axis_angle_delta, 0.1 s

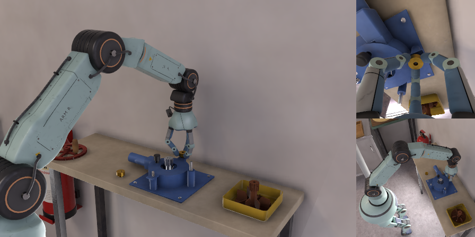R 567 -69 70, 0 0 -100, 59 -81 0, 21, tips 0 -19 146, 17 9 146, -16 9 146. Base. Camera -453 -739 606, 78 53 -32, 56 -83 0

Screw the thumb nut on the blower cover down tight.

position: 0.0 0.0 0.0; rotation: 0.00 0.00 -1.00 15.5; gripper: 0.7; thumb: 0.0 0.4 -0.1; index: -0.5 -0.2 -0.2; middle: 0.5 -0.3 -0.2
base: 0.0 0.0 0.0
